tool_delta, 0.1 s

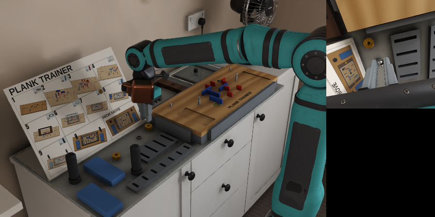R -78 700 1147, 0 100 0, 76 0 -65, 14. Camera 792, -1 50 86, 100 3 0

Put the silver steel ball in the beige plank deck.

R558526484500500500486
